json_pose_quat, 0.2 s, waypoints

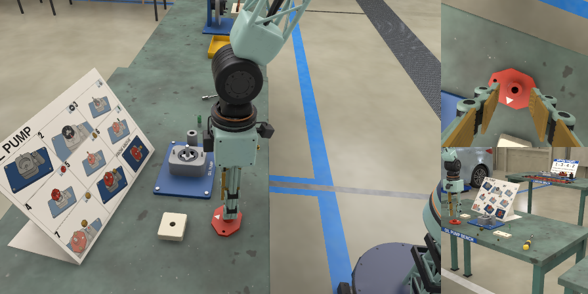R 740 159 73, 0 0 -100, -20 98 0, 50. Camera 714 712 691, 7 -77 -63, -99 -10 2
{"arm": {"position": [0.740, 0.159, 0.073], "rotation": [0.002, -0.098, 0.995, 0.001], "gripper": 0.050}}

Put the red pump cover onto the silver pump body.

{"arm": {"position": [0.740, 0.160, 0.066], "rotation": [0.002, -0.219, 0.976, 0.002]}}
